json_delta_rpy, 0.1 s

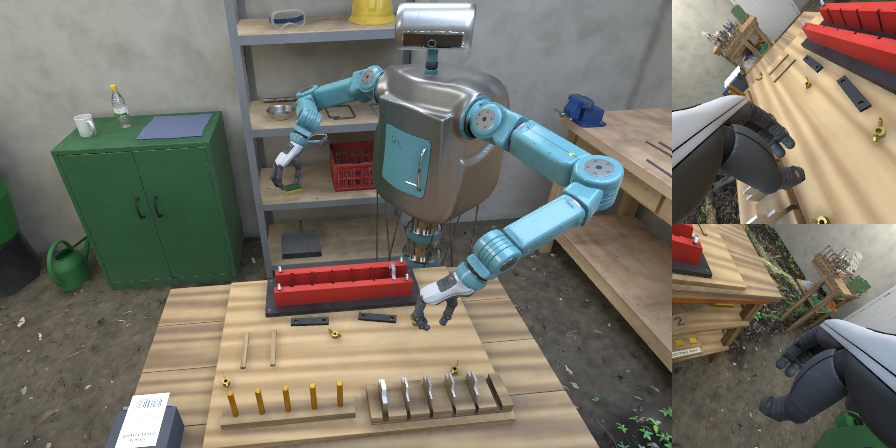R 403 -257 1025, 0 1 -100, 100 0 0, 40, tips 15 19 124, 21 74 126, 4 74 125. L 437 451 991, 1 2 -100, -86 51 0, 24, tips 15 -27 125, 22 -67 126, 4 -66 126. Base. Camera 989 891 1716, -46 -69 -56, -82 57 -3

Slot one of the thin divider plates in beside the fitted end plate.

{"left": {"position": {"x": 1.7, "y": 23.6, "z": -2.9}, "rotation": {"roll": -0.5, "pitch": 0.2, "yaw": 0.1}}}
